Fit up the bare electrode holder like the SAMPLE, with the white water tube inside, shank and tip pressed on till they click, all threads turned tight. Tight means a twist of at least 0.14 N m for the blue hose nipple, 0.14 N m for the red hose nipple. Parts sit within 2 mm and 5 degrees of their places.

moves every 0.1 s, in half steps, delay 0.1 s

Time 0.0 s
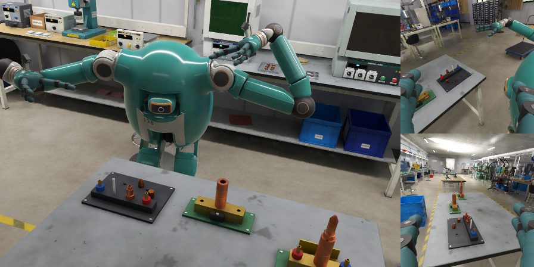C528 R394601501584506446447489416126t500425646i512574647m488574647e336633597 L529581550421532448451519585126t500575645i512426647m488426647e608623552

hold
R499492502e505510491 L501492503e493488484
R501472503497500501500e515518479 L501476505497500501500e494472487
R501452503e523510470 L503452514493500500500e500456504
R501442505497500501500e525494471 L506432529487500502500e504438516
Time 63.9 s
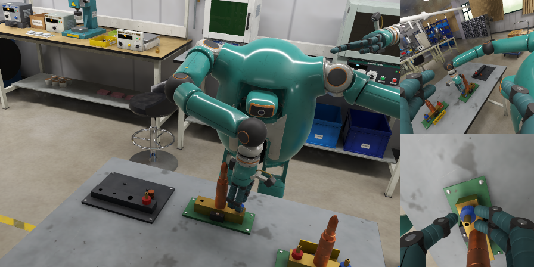C528 R541650441501600509446508416023t500477646i512519645m488517645e494592494 L620558513411520459466533588094t500558646i512447647m488447647e695601493

R502398501i500506501m500508501 Lt500493500i500511500m500511500
R501392498i500503501m500504501 Lt500492500i500511500m500511500
R501392498t500499500 Lt500491500i500512500m500512500
R497394501 Lt500491500i500512500m500512500
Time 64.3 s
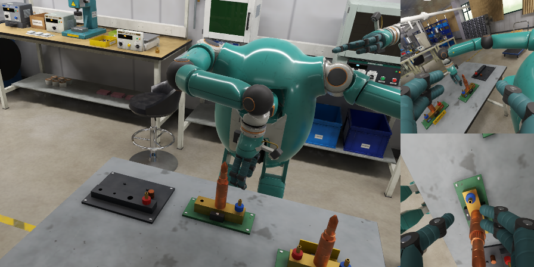C528 R542625441501600509446508416037t500472646i512526646m488527646e495577494 L620558513411520459466533588070t500548646i512461647m488461647e695601493

R491398504500502500500e506434509 Lt500491500i500512500m500512500
R473428509499514502500e483442516 Lt500492500i500505500m500505500
R453460516498528503500e458464519 Lt500489500i500504500m500504500
R438486521498534503500 Lt500488500
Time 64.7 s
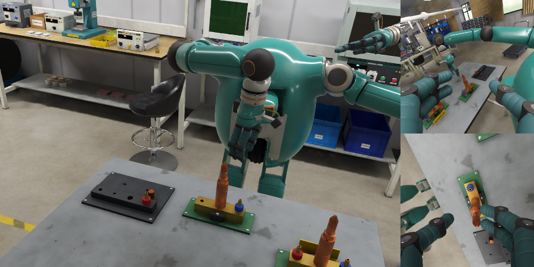C528 R538610443501600508440507420038t500472646i512526646m488527647e495567496 L620558513411520459466533588051t500539646i512471647m488471647e695601493

R431496521498536503500 Lt500495499i500506499m500506499
R429504520498538503500 Lt500482494i500516495m500516495
R432510519500538504500 Lt500494498i500504499m500504499
R434516516500538504500 Lt500499501i500496501m500496501
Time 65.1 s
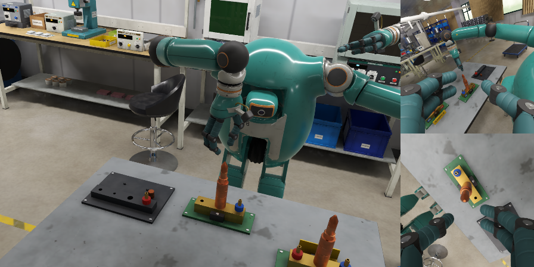C528 R522609447500600506418504442038t500472646i512526646m488527647e478566503 L620558513411520459466533588024t500522643i512482644m488482644e695601493

R436522513497536505500
R436530508497536505500
R440534503498536503500
R443540501498538503500 Lt500501500
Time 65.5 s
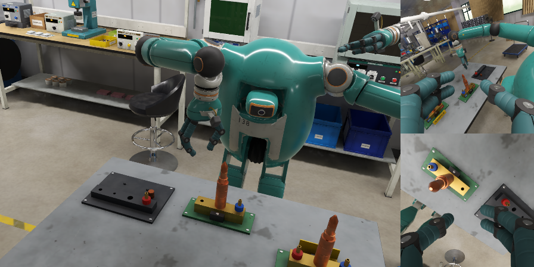C528 R509614449499600504407500463038t500472646i512526646m488527647e470567507 L620558513411520459466533588037t500527646i512474647m488474647e695601493

R443546498497538505500
R444550496497536505500
R444548496498536503500
R444548496498536503500
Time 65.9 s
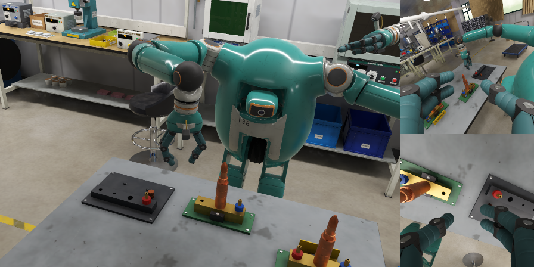C528 R496625448497600503400497494038t500472646i512526646m488527647e462573512 L620558513411520459466533588038t500528646i512473647m488473647e695601493

R444548496497536505500
R448548496497536505500
R450550498497536505500
R452554499498530503500
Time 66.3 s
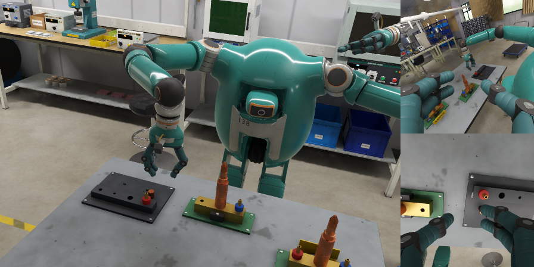C528 R486635448495600503402494518038t500472646i512526646m488527647e459576514 L620558513411520459466533588038t500528646i512473647m488473647e695601493

R456556499499522502500
R462554500499512502500
R474546500
R486528501
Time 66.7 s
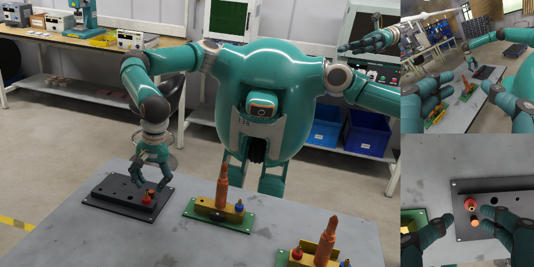C528 R477646448494600503405493532038t500472646i512526646m488527647e456582516 L620558513411520459466533588038t500528646i512473647m488473647e695601493

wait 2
R500500500
hold
L500500500502500501500
L499498497504500500500
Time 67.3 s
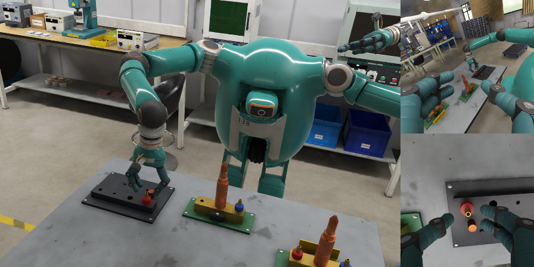C528 R475648447493600503405493531038t500472646i512526646m488527647e456583517 L620558513411520459466533588038t500528646i512473647m488473647e695601493

L497496493508500502500e498498496
Re500492500 L496494491514500504500e494498491
L496494488517500506500e491498488
L493492484522500506500e491498488
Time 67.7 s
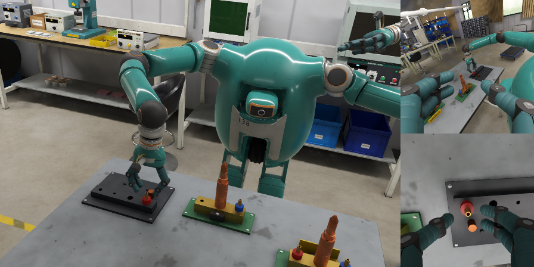C528 R475648447493600503405493531038t500472646i512526646m488527647e456583517 L620557512411521460466525590038t500528646i512473647m488473647e695601492

L492492479526498507500e491498485
L489490477530498509500e487496483
L486488473534498509500e486496480
L485488470539496510500e485494479
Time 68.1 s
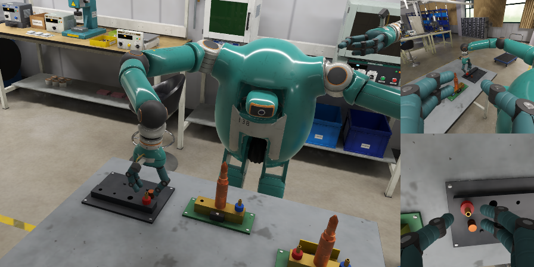C528 R476648447493600503405493531038t500472646i512526646m488527647e456582517 L617555508410523464464505593038t500528646i512473647m488473647e692601489

L480490467543496510500e481494477
L477490465546494509500e481492477
L473494460549494509500e477492476
L469494458550492507500e476492474
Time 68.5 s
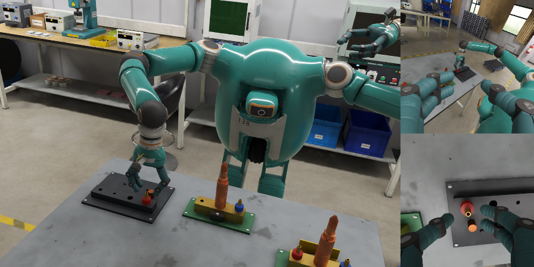C528 R476648447493600503405493531038t500472646i512526646m488527647e456582517 L613553500409528470462472588038t500528646i512473647m488473647e689599484

L464496455552490506500e473488472
L460500454555488503500e473486472
L456504452557486502500e472486473
L452506452558482500500e470484472
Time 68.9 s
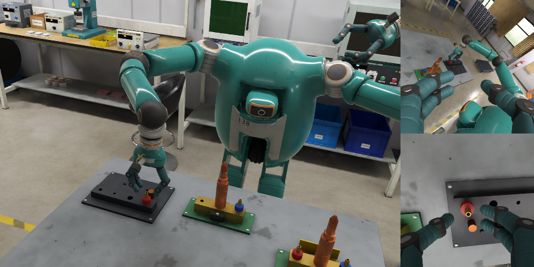C528 R475648447493600503405493531038t500472646i512526646m488527647e456583517 L605553491410537476457439567038t500528646i512473647m488473647e683597478

L448512452557480499500e468484471
L443516451556478497500e467482473
L440522452555476494500e466482475
L440524456554472493500e466478475
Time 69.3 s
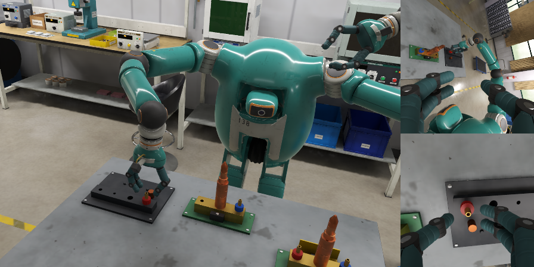C528 R475649447493600503405493531038t500472646i512526646m488527647e456583516 L593556480414547481449419528038t500528646i512473647m488473647e676593472

L440532456553470490500e465480476
L440538456551468489500e465480476
L441538459545466488500e466476479
L444546461543464487500e467480482
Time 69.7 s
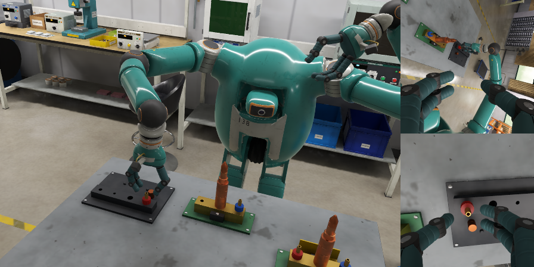C528 R475649448493600503405493531038t500472646i512526646m488527647e456583516 L579565470424563483441422479038t500528646i512473647m488473647e667588465

L447546463539462486500
L451550465534460486500
L455554466530460485500e471476487
R500500500 L462552467527460486500e473472491
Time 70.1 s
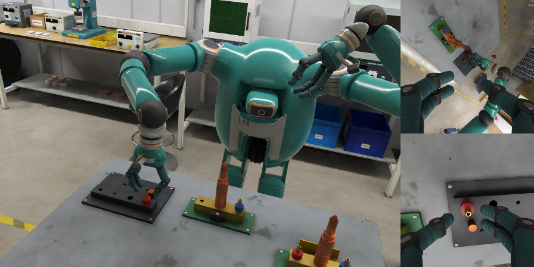C528 R476649448493600503405493531038t500472646i512526646m488527647e456582517 L570574463435574482443437447038t500528646i512473647m488473647e661584463

L467552470523460486500e473476491
L473548472520460486500e472478492
L477548472516460486500e475480492
L482546472512464488500e480480495
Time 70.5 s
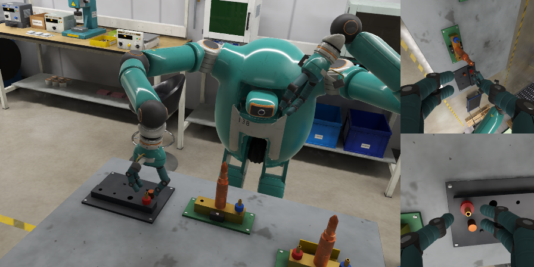C528 R476648448493600503405493531038t500472646i512526646m488527647e456582517 L563586456449583477457453423038t500528646i512473647m488473647e655579461

L486544473509466489500e482482496
L491536476506468490500e482482496
L494534480505470491500e483484497
L495532481504474493500e487486499
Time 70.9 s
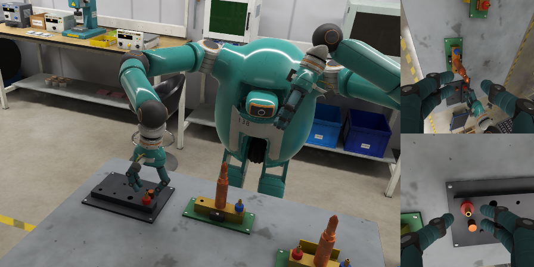C528 R476649448493600503405493531038t500472646i512526646m488527647e456583516 L561596450464589471477462410038t500528646i512473647m488473647e650574459

L499524483501478494500e488486500
L500522484501482494500e489490498
L500518488500486496500e491492499
L501512491499490497500e493494500
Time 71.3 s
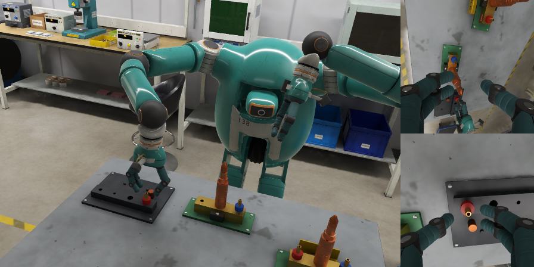C528 R476649448493600503405493531038t500472646i512526646m488527647e456583517 L561600447472590468487464408038t500528646i512473647m488473647e648572459

L500506496499492497500e497494501
hold
hold
L500500500
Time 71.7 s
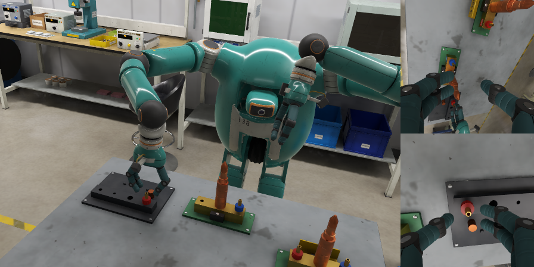C528 R476649447493600503405493531038t500472646i512526646m488527647e456582517 L561602446474591467491464407038t500528646i512473647m488473647e647571459

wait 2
R499520502t500504499i500498500m500497499
R499540502498500499500t500517495i500488497m500487497
R499546502t500506498i500496499m500495499
R500536500t500518494i500486496m500486496
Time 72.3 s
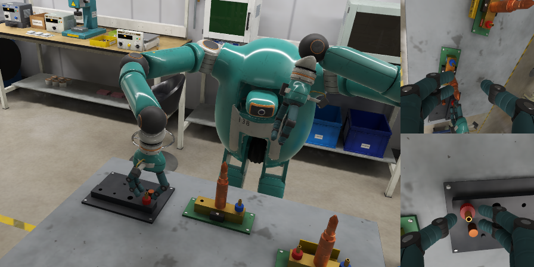C528 R475654448494600502405493531023t500481643i512521645m488521645e456585517 L561602446474591467491464407038t500528646i512473647m488473647e647571459

R500520500t500493503i500504502m500504502
R500508500t500491503
Rt500489504i500506503m500507503
Rt500495502i500503501m500504501
